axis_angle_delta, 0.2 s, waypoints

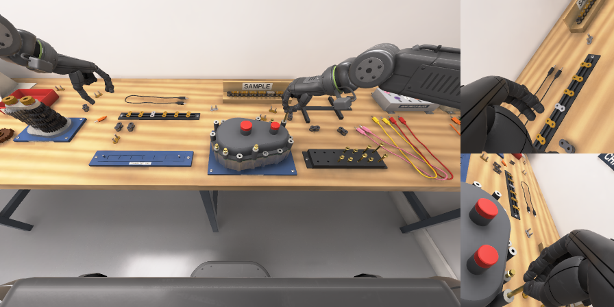R 529 -172 1032, 14 10 -99, 57 80 16, 0, tips 14 36 104, 20 45 105, 5 49 106, -8 36 47, -18 35 43. L 543 361 1071, 0 -1 -100, -92 39 0, 46, tips 13 -10 104, 20 -69 105, 5 -68 105, -8 -34 55, -18 -33 50. Base. Head 0 53. Camera 128 1 1349, 60 0 -80, 0 -100 0

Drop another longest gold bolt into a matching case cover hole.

right position: 0.0 0.0 -0.8; thumb: 0.1 1.0 -0.4; index: -0.1 -0.4 -0.1; middle: 0.0 -0.8 -0.3; ring: 0.0 0.0 0.0; little: 0.0 0.0 0.0
left position: 0.0 0.0 0.0; rotation: 0.52 -0.17 -0.84 0.5; gripper: 4.6; thumb: 0.0 0.0 0.0; index: 0.0 0.0 0.0; middle: 0.0 0.0 0.0; ring: 0.0 0.0 0.0; little: 0.0 0.0 -0.1
base: 0.0 0.1 0.0
